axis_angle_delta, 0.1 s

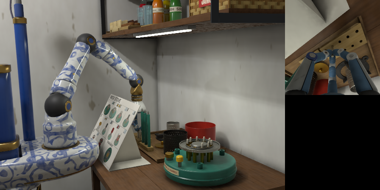R 483 173 85, 0 0 -100, 90 43 1, 3, tips 0 -9 146, 8 4 146, -8 5 146. Base. Camera -107 -1376 500, 37 92 -14, 93 -38 -3

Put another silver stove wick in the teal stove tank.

position: 0.5 -0.2 2.9; rotation: 0.02 -0.05 -1.00 0.5; gripper: 0.0; thumb: 0.0 1.0 -0.5; index: -1.3 -0.7 -0.8; middle: 1.2 -0.7 -0.7
base: 0.0 0.0 0.0
